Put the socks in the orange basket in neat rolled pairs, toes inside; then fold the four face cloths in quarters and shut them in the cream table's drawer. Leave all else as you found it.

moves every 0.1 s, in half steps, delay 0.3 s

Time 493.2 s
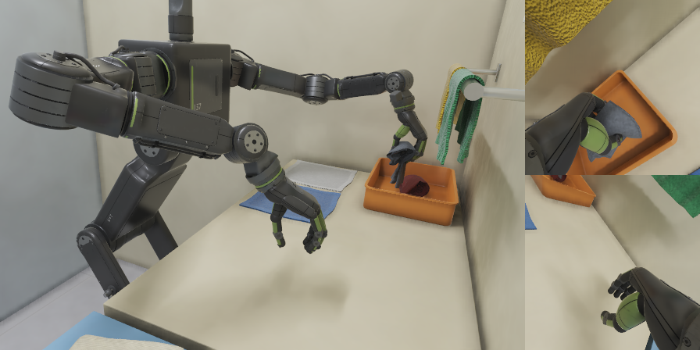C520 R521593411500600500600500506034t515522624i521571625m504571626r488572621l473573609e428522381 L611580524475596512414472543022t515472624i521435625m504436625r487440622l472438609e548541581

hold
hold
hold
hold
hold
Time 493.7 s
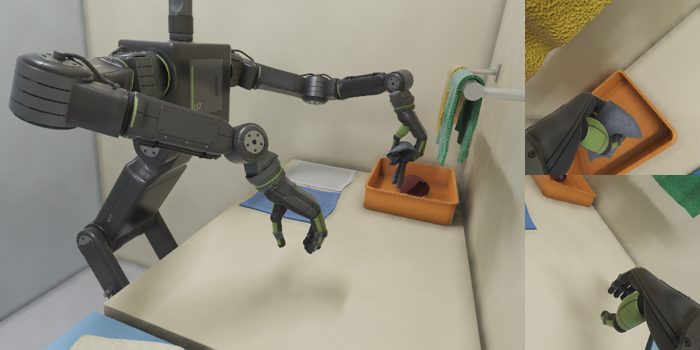C520 R521593411500600500600500506034t515522624i521571625m504571626r488572621l473573609e429522381 L611581524475596512414473543022t515472624i521435625m504436625r487440622l472438609e548541581

hold
hold
hold
hold
hold
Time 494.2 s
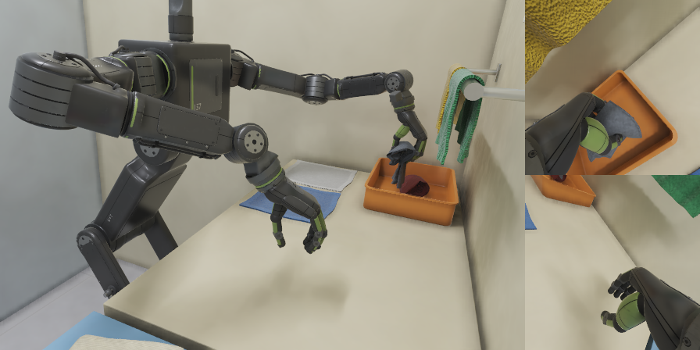C520 R521593411500600500600500506034t515522624i521571625m504571626r488572621l473573609e429522381 L611581524475596512414473543022t515472624i521435625m504436625r487440622l472438609e548541581

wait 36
L498498501
L496502502
L494506501
L492510501501498502500
L490514502
L490518502501498502500e498500505
L490522502501496502500e496504506
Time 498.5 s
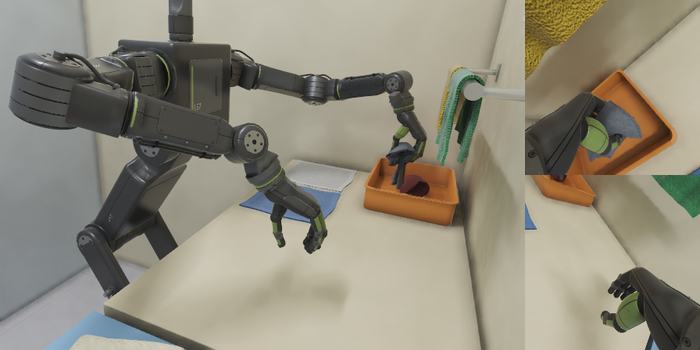C520 R521593411500600500600500506034t515522624i521571625m504571626r488572621l473573609e429522381 L611581524475596512414473543022t515472624i521435625m504436625r487440622l472438609e548541581

L490522502
L492526501501496502500
L494526501501496502500
L496526500
L498526501501498502500
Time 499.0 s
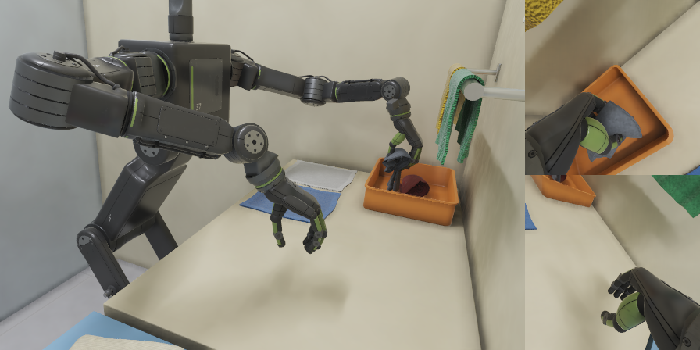C520 R521593411500600500600500506034t515522624i521571625m504571626r488572621l473573609e429522381 L608587524473596512413471541022t515472624i521435625m504436625r487440622l472438609e547543582

L500526500
L501528497
L504528498
L506526499
L507522497499500498500
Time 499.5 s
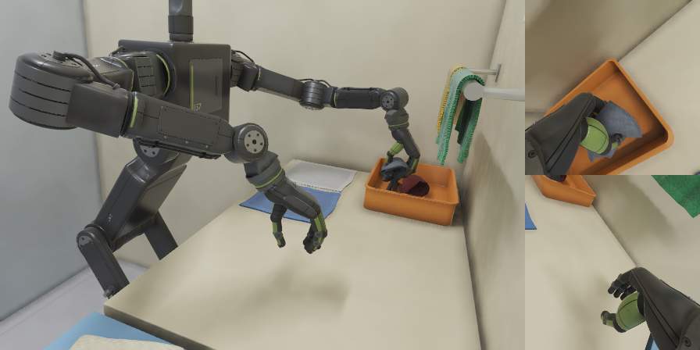C520 R521593411500600500600500506034t515522624i521571625m504571626r488572621l473573609e429522381 L608595524472595513413469538022t515472624i521435625m504436625r487440622l472438609e547546581

L507522497498500496500
L511520495498500496500
L515520495498500494500
L518516492498500494500
L520516491498498494500
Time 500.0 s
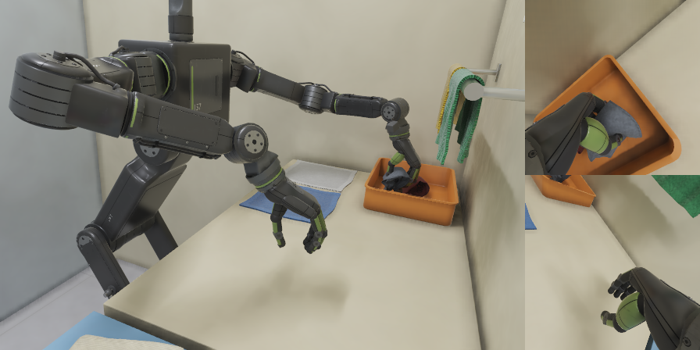C520 R521593411500600500600500506034t515522624i521571625m504571626r488572621l473573609e429522381 L610603523473595512413470538022t515472624i521435625m504436625r487440622l472438609e547549578

L522514490498498494500
L520514491498500494500
L520512491498500494500
L520512491497500493500
L520510491497500493500
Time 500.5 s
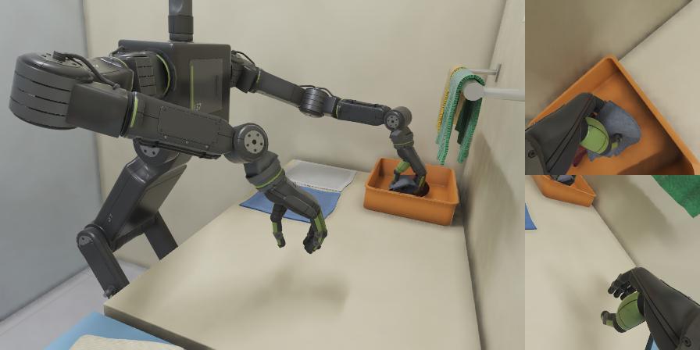C520 R521593411500600500600500506034t515522624i521571625m504571626r488572621l473573609e428522381 L616608520477597510411475538022t515472624i521435625m504436625r487440622l472438609e547551573

L520510491497500493500
L518506492497500493500
L517504493498500494500
L513504494498500496500
L511502495498500496500
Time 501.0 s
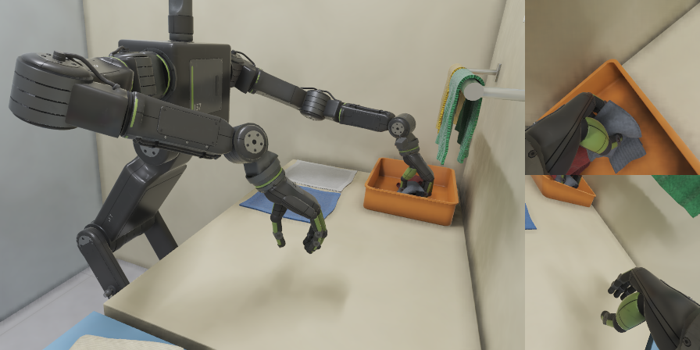C520 R521593411500600500600500506034t515522624i521571625m504571626r488572621l473573609e428522381 L622611518483598508410481539022t515472624i521435625m504436625r487440622l472438609e547552568

L506500498498500496500
L503498501
L501498502
hold
L498498501
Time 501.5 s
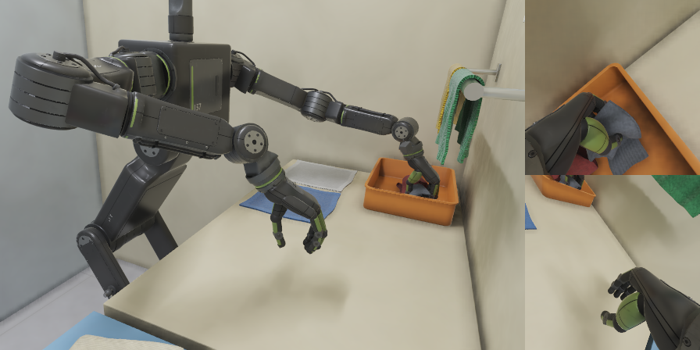C520 R521593411500600500600500506034t515522624i521571625m504571626r488572621l473573609e428522381 L626613516486599506410484540022t515472624i521435625m504436625r487440622l472438609e548552565

hold
hold
hold
L497498503
hold
L497496503
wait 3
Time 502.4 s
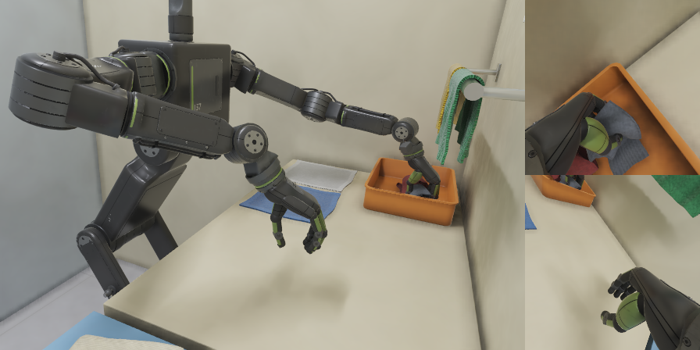C520 R521593411500600500600500506034t515522624i521571625m504571626r488572621l473573609e428522381 L626613516486599506409484539022t515472624i521435625m504436625r487440622l472438609e548552564

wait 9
L496498502498500496500
L494498502497500493500
L492498506495500489500
L488498507493500483500
L486498508492500482500e487512551
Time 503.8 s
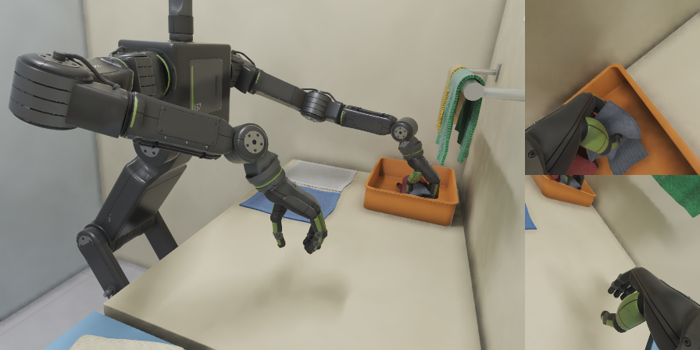C520 R521593411500600500600500506034t515522624i521571625m504571626r488572621l473573609e428522381 L626613516488599505409487540022t515472624i521435625m504436625r487440622l472438609e547553567

L488498507492500482500e487510545
L490498507490500482500e484512539
L487500506490498482500e484514538
L487498506491498480500
L487498506491500480500
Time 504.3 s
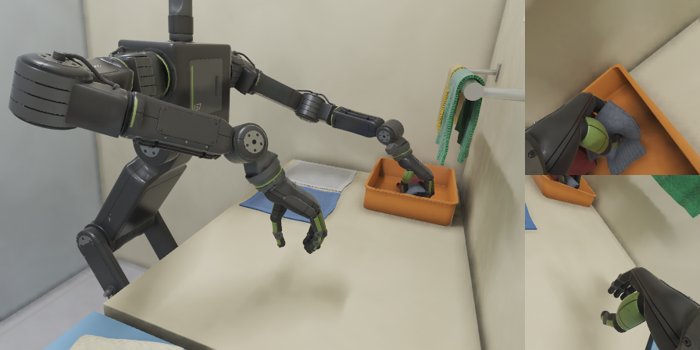C520 R521593411500600500600500506034t515522624i521571625m504571626r488572621l473573609e428522381 L624613517503600500408503540022t515472624i521435625m504436625r487440622l472438609e545556577

L488498507492500482500
L490500507493500483500
L492500506494500487500
L493498503496500491500
hold
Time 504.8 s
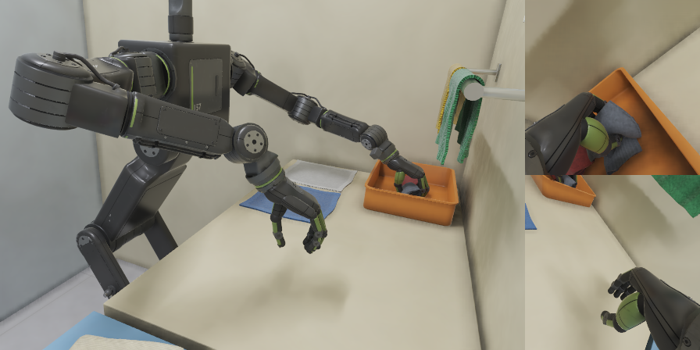C520 R521593411500600500600500506034t515522624i521571625m504571626r488572621l473573609e428522381 L622613518522597491411523539021t515472624i521435625m504436625r487440622l472438609e539560589

L498498501
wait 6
L496498502t500502501i500497501m500497501r500498500l500497501
L494496502t500514502i500486502m500485502r500484502l499486502
L493496505t500526501i500473501m500475501r500469501l498473499
L493496505t500527499i500473499m500474499r501474500l501474497
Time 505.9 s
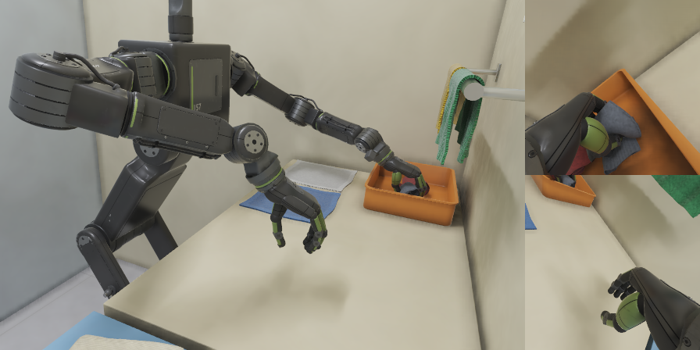C520 R521593411500600500600500506034t515522624i521571625m504571626r488572621l473573609e429522381 L621613518525596490412527538022t515472624i521435625m504436625r487440622l472438609e537562590

L493496503m500482498l502483496
L493496503t501511498r500490498
Lt501506499l500495498
L494496502
L494496502t500502500l500498499
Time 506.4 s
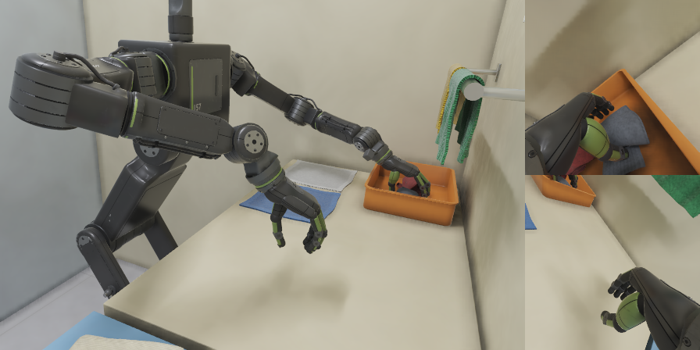C520 R521593411500600500600500506034t515522624i521571625m504571626r488572621l473573609e429522381 L620612519525596489412527538082t514502624i521404626m504404626r488409623l472407608e537562592

L495496504l500499500
L497496503t500498501
L496494502501500502500
L496492502t500498500
L496492502
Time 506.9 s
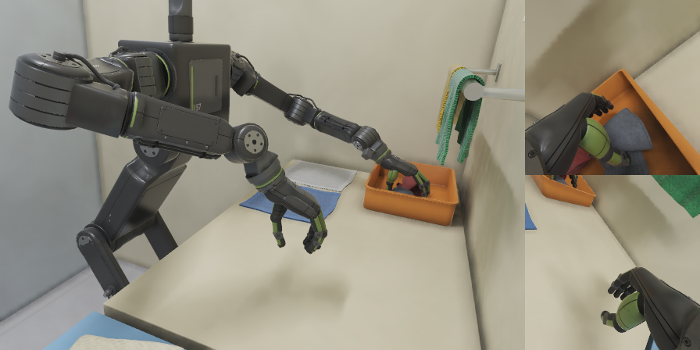C520 R521593411500600500600500506034t515522624i521571625m504571626r488572621l473573609e429522381 L619611520525596490412527538088t515506624i521403626m504403625r487403622l472402606e536561592

L496492502t500499500
L496492502499500503500
L498492501
L498492501501500502500
L498492501
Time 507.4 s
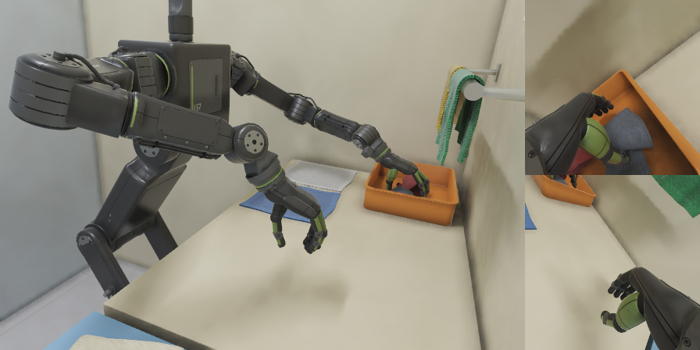C520 R521593411500600500600500506034t515522624i521571625m504571626r488572621l473573609e429522381 L618610520524596490412526539085t515504624i521403626m504403625r487403622l472402606e536561593

L498490501501500502500
L498486501501500502500
L498480501502500504500
L496470502502500506500
L494460501503502507500
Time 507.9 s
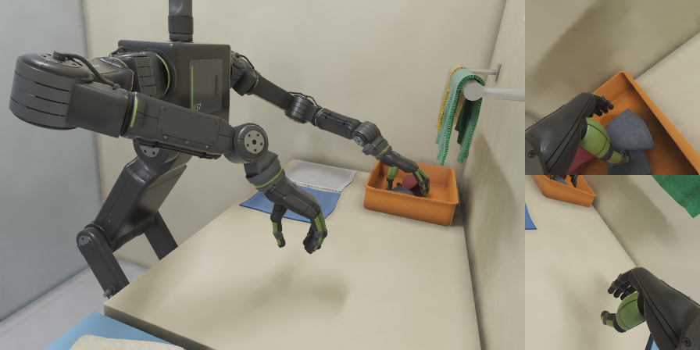C520 R521593411500600500600500506034t515522624i521571625m504571626r488572621l473573609e429522381 L618609520522597490411524539085t515503625i521403626m504403625r487403622l472402606e537560593

L491454500503502507500
L489452500502502506500
L487454501501504502500
L485456500499506498500
L481456502499506498500
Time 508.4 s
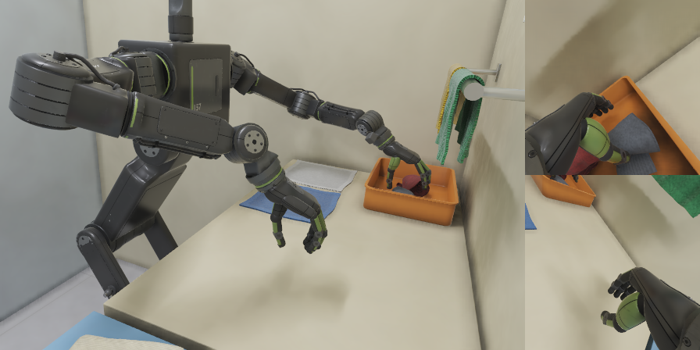C520 R521593411500600500600500506034t515522624i521571625m504571626r488572621l473573609e429522381 L617601520517598492410519540085t515503625i521403626m504403625r487403622l472402606e539555593

L477456501499506498500
L474458500498506496500
L474464500499506498500e496482517
L478472501499504498500e498484512
L485480500499504498500
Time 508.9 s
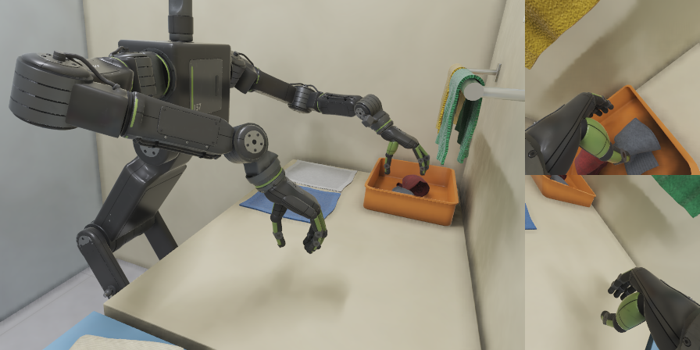C520 R521593411500600500600500506034t515522624i521571625m504571626r488572621l473573609e429522381 L613589519517598491412519544085t515503625i521403626m504403625r487403622l472402606e539551597

L491490500500502500500
hold
hold
hold
L503500501501500502500t500489500i500511500m500512500r500512500l501508503
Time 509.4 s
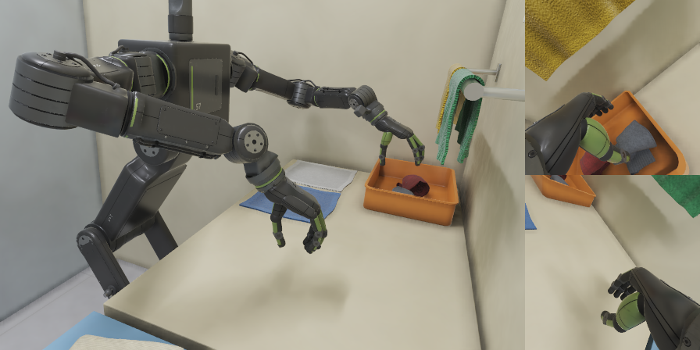C520 R521593411500600500600500506034t515522624i521571625m504571626r488572621l473573609e429522381 L609583519519598490414521547085t515503625i521403626m504403625r487403622l472402606e538548600

L509504500502498506500
L517510499504496509500t500490500i500510500m500512500r500511500l500508502
L525516498506496513500t500490500i500511500m500511500r500511500l500510501
L534522498507496517500t500490500m500505500r500505500l500506500
L537526499509494520500t500498500i500504500m500505500r500505500l500505500
